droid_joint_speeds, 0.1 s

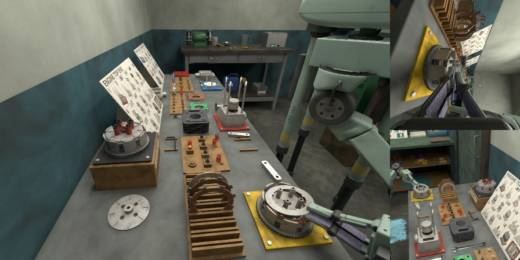R joints -98 51 71 109 -136 -101 -24, 538 102 80, -4 -97 -24, -1 -24 97, 1. Torso joints 595. Base. Camera 903 116 431, -58 -64 -51, -75 67 1

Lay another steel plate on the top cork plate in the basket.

[0.06, 0.02, 0.00, -0.05, -0.02, -0.06, 0.04, 0.86, 0.000, 0.000, 0.000, 0.00]
